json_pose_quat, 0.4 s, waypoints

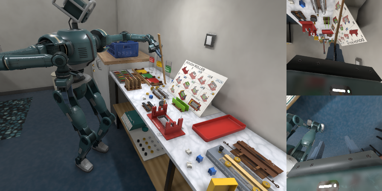R 270 -346 179, 0 1 -100, 51 -86 -1, 66. L 533 381 289, 72 -44 -54, 63 73 26, 5. Base. Camera 908 -841 597, -34 81 -48, 91 41 4
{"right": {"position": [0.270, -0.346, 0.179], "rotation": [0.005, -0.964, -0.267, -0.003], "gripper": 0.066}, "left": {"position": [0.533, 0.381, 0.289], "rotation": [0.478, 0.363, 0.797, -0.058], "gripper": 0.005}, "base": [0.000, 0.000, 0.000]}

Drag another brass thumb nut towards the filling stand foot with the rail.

{"right": {"position": [0.270, -0.346, 0.178]}, "left": {"position": [0.540, 0.388, 0.327], "rotation": [0.489, 0.253, 0.834, -0.017], "gripper": 0.000}}
